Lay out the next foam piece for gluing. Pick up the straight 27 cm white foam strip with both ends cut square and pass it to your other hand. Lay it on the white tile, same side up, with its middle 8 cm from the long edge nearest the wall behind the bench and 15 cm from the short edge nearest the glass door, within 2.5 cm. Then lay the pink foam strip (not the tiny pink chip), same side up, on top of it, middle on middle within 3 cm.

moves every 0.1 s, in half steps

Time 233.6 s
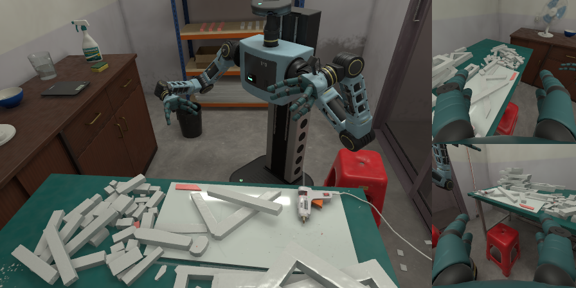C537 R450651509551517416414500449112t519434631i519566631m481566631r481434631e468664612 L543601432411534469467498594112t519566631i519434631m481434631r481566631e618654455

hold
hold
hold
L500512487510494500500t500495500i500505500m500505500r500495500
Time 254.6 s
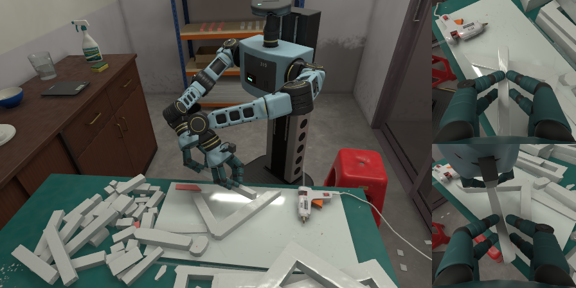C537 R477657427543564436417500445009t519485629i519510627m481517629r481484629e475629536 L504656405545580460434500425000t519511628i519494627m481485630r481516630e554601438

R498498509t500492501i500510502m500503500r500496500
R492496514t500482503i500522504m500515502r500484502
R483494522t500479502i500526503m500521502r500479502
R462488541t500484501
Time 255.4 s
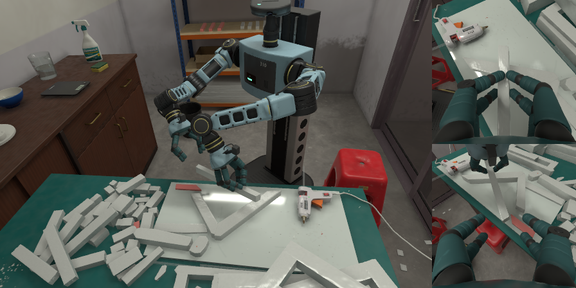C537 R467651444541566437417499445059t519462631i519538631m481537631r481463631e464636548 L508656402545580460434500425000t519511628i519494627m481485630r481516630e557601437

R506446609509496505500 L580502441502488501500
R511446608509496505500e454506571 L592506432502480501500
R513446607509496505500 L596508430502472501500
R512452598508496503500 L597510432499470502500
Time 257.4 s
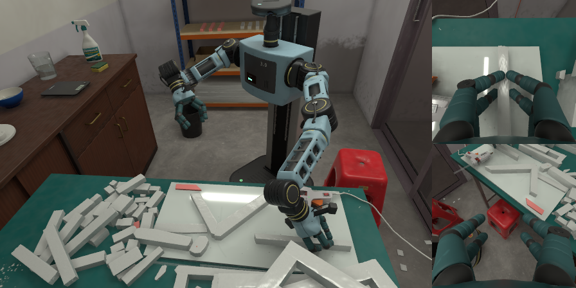C537 R469637471540572443418500442059t519462631i519538631m481537631r481462631e452638568 L563673362556582492485500401000t519511628i519494627m481485630r481516630e572614431

hold
hold
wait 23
Lt500502501i500497501m500507498r500493497
Lt500511503i500486504m500496500r500503500
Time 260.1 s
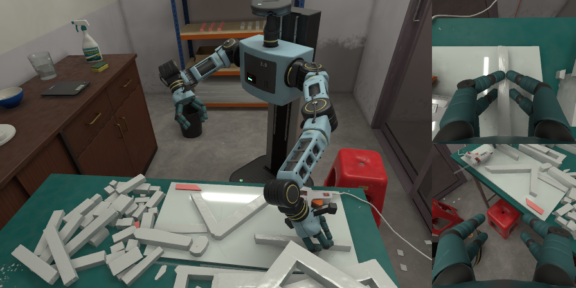C537 R469637471540572443418500442059t519462631i519538631m481537631r481462631e452638568 L563673362556582492485500401001t519511628i519494627m481485630r481516630e572614431

Lt500520503i500476504m500485501r500514501
Lt500521502i500475503m500482501r500517501
Lm500484500r500515500
Lt500506500m500491500r500508500
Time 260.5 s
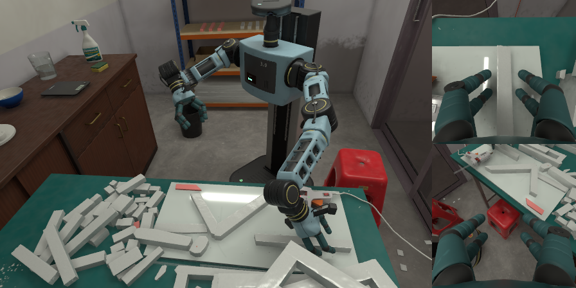C537 R469637471540572443418500442059t519462631i519538631m481537631r481462631e452638568 L563673362556582492485500401047t519532631i519470631m481470631r481531631e572614431

hold
hold
hold
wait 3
L502488504
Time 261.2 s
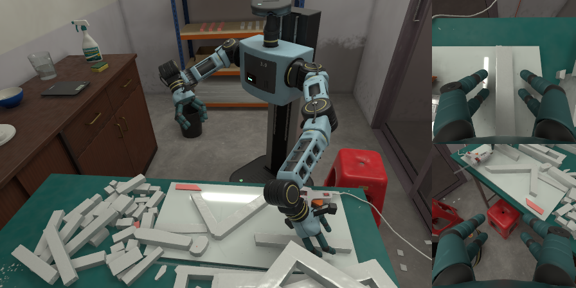C537 R469637471540572443418500442059t519462631i519538631m481537631r481462631e452638568 L563673362556582492485500401052t519534631i519466631m481466631r481534631e572614431

L502474504
L496456505500502500500
L491440505500506500500
L481430508500514500500
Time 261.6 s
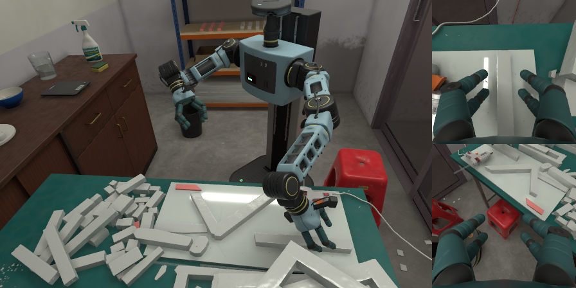C537 R469637471540572443418500442059t519462631i519538631m481537631r481462631e452638568 L562665362556582490483500402052t519534631i519466631m481466631r481534631e573611431

L473424509500520500500
L469428511500522500500
L471438510500520500500
L481458508500514500500
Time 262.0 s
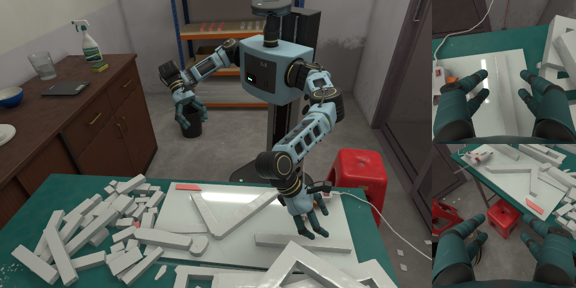C537 R469637471540572443418500442059t519462631i519538631m481537631r481462631e452638568 L556653363554583483470500405052t519534631i519466631m481466631r481534631e576605431

hold
hold
hold
L487500513497512498500t500495500i500505500m500505500r500495500e506490499
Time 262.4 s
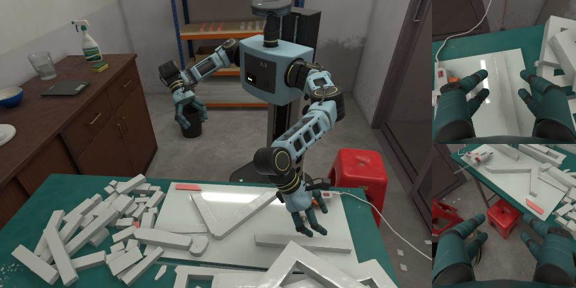C537 R469637471540572443418500442059t519462631i519538631m481537631r481462631e452638568 L555652363554582482468501405051t519534631i519466631m481466631r481534631e576604431

L471500523497524495500
L453502537495540493500t500495500r500495500
L437504547496552492500t500499500i500501500m500501500r500499500
L427508554495564493500t500496499i500506499m500506499r500493499
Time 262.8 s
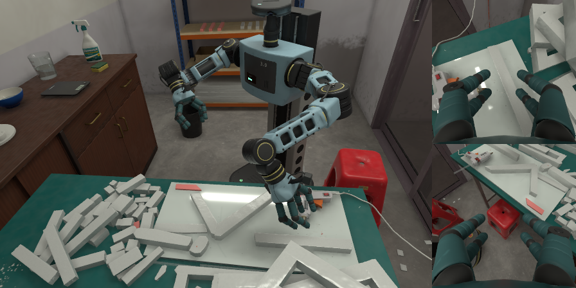C537 R469637471540572443418500442059t519462631i519538631m481537631r481462631e452638568 L546653369551579466445500417042t519529631i519470631m481470631r481529631e581602431

L420508559497570495500t500498500i500503500m500503500r500498500
L418508562497574498500t500496499i500505499m500505499r500495499
L418508562498574499500t500501500i500500501m500500501r500501500
L416508561500574500500t500501500
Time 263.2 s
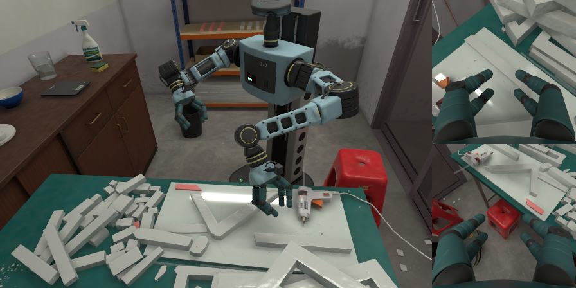C537 R469637471540572443418500442059t519462631i519538631m481537631r481462631e452638568 L531654379532577445414500450036t519526631i519474631m481474631r481526631e586601431

L416508558502574501500
L416506558502576501500
L417506560502576501500e509494502
L417506560502576501500e504496501
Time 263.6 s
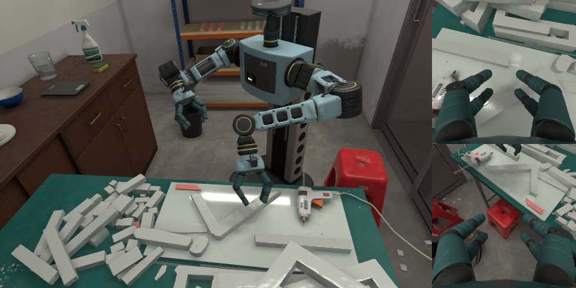C537 R469637471540572443418500442059t519462631i519538631m481537631r481462631e452638567 L515656389504577437400500494038t519527631i519473631m481473631r481527631e588601432

L416506558500576500500
L416504558500576500500
L415502555502576501500
L415500555502576501500
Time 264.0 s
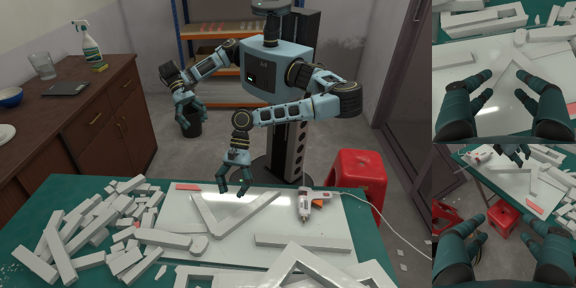C537 R469637471540572443418500442059t519462631i519538631m481537631r481462631e452638568 L499657399476578442408501539038t519527631i519473631m481473631r481527631e589601432

L415498555502576501500
L415498555502576501500
L415498553500576503500e477496500
L415498553500576503500
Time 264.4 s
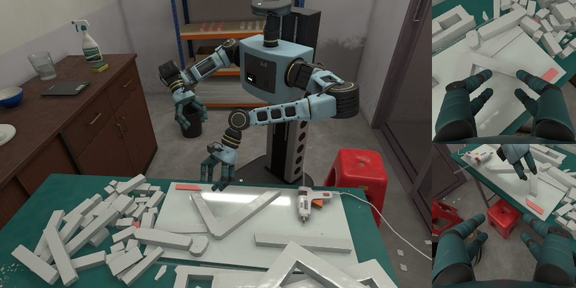C537 R469637471540572443418500442059t519462631i519538631m481537631r481462631e452638568 L484658409453578459436500576038t519527631i519473631m481473631r481527631e586601431

L415500553499574502500
L418502550500570500500
L423510546500566500500
L429518541502562501500
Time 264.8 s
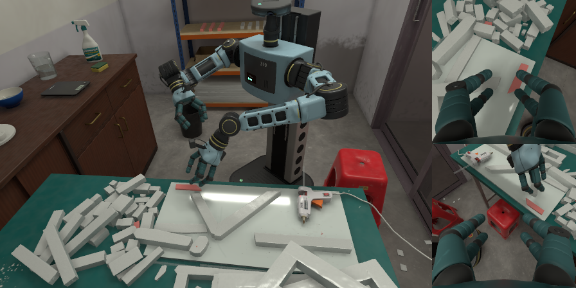C537 R469637471540572443418500442059t519462631i519538631m481537631r481462631e452638568 L469659418441579483473501596038t519527631i519473631m481473631r481527631e578601431

L437526537500556500500
L443528534501550498500
L448528530501544498500
L457524525501534498500
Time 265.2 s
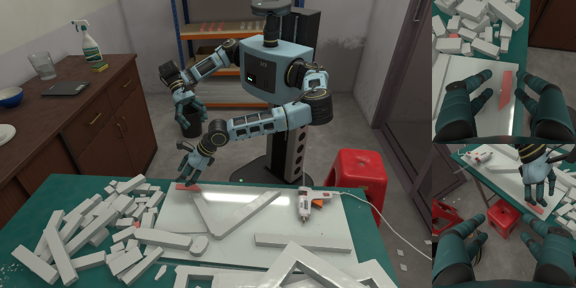C537 R469637471540572443418500442059t519462631i519538631m481537631r481462631e452638568 L459664424440580502503500600038t519527631i519473631m481473631r481527631e568606432

L470518519500526500500
hold
L495502506
hold
L500498503500500500500
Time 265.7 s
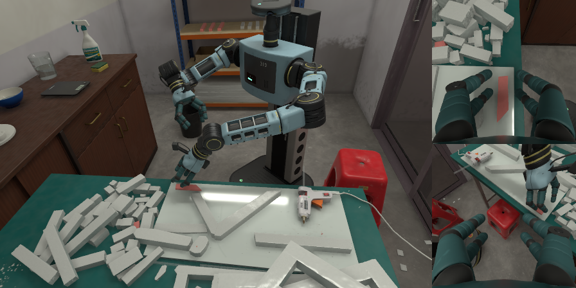C537 R469637471540572443418500442059t519462631i519538631m481537631r481462631e452638568 L456666426440580507512500599038t519527631i519473631m481473631r481527631e564609433

hold
hold
L499510502
L499522502
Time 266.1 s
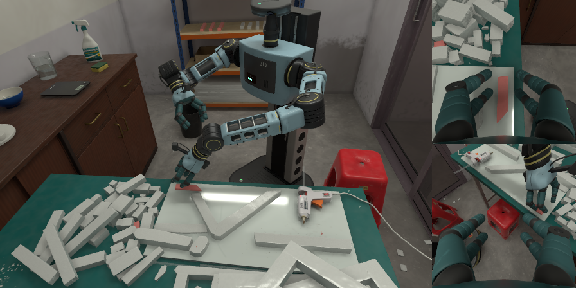C537 R469637471540572443418500442059t519462631i519538631m481537631r481462631e452638568 L456667426440580507512500599038t519527631i519473631m481473631r481527631e564609433

L499534502500502500500
L498538503t500495500i500507499m500507499r500495500
L498530503t500498500i500503499m500503499r500498500
L499520502t500496499i500508498m500508498r500493499
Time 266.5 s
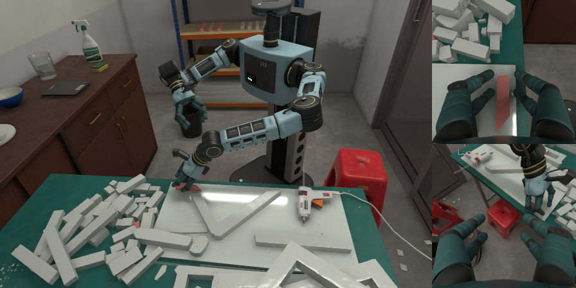C537 R469637471540572443418500442059t519462631i519538631m481537631r481462631e452638568 L455673426440580508513499599032t519524631i519477631m481476631r481524631e562612433

L502510501t500496500i500505500m500505500r500496500
Lr500496500
Lt500497501i500503501m500503501r500497501
Lt500496501i500504501m500504501r500496501
